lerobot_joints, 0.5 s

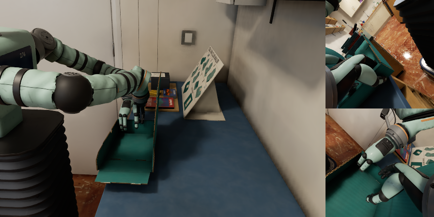R joints 89 25 -81 78 114 -69 0, 476 62 932, -1 -24 -97, 6 97 -24, 61, tips 13 3 104, 18 78 106, 4 75 105. L joints 42 48 -43 106 109 -77 -22, 413 106 884, 0 -7 -100, 3 100 -7, 6, tips 12 -31 104, 17 -50 105, 3 -50 104. Torso joints 267. Base. Camera 578 -764 1382, -1 91 -42, 100 2 2
{"right_j1.pos": 89.1, "right_j2.pos": 25.1, "right_j3.pos": -80.7, "right_j4.pos": 77.5, "right_j5.pos": 114.0, "right_j6.pos": -68.7, "right_j7.pos": 0.0, "right_grip.pos": 76, "right_thumb_x.pos": 13.2, "right_thumb_y.pos": 2.6, "right_thumb_z.pos": 104.3, "right_index_x.pos": 18.1, "right_index_y.pos": 78.0, "right_index_z.pos": 105.5, "right_middle_x.pos": 3.7, "right_middle_y.pos": 75.0, "right_middle_z.pos": 105.3, "left_j1.pos": 42.4, "left_j2.pos": 48.5, "left_j3.pos": -42.8, "left_j4.pos": 106.2, "left_j5.pos": 109.3, "left_j6.pos": -76.9, "left_j7.pos": -22.0, "left_grip.pos": 7, "left_thumb_x.pos": 12.5, "left_thumb_y.pos": -31.3, "left_thumb_z.pos": 103.6, "left_index_x.pos": 17.5, "left_index_y.pos": -50.1, "left_index_z.pos": 105.0, "left_middle_x.pos": 3.5, "left_middle_y.pos": -49.6, "left_middle_z.pos": 104.1, "t1.pos": 267.5, "forward.pos": 0.0, "left.pos": 0.0, "turn_left.pos": 0.0}

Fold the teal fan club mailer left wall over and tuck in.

{"right_j1.pos": 90.0, "right_j2.pos": 24.9, "right_j3.pos": -81.3, "right_j4.pos": 77.0, "right_j5.pos": 115.4, "right_j6.pos": -70.7, "right_j7.pos": 0.8, "right_grip.pos": 79, "right_thumb_x.pos": 13.1, "right_thumb_y.pos": 2.5, "right_thumb_z.pos": 104.3, "right_index_x.pos": 18.1, "right_index_y.pos": 77.0, "right_index_z.pos": 105.5, "right_middle_x.pos": 2.9, "right_middle_y.pos": 80.9, "right_middle_z.pos": 106.3, "left_j1.pos": 42.5, "left_j2.pos": 48.4, "left_j3.pos": -42.8, "left_j4.pos": 106.2, "left_j5.pos": 109.3, "left_j6.pos": -76.9, "left_j7.pos": -21.8, "left_grip.pos": 0, "left_thumb_x.pos": 13.4, "left_thumb_y.pos": -44.0, "left_thumb_z.pos": 98.8, "left_index_x.pos": 17.5, "left_index_y.pos": -47.1, "left_index_z.pos": 104.0, "left_middle_x.pos": 3.5, "left_middle_y.pos": -45.6, "left_middle_z.pos": 102.1, "t1.pos": 267.0, "forward.pos": 0.0, "left.pos": 0.1, "turn_left.pos": 0.0}
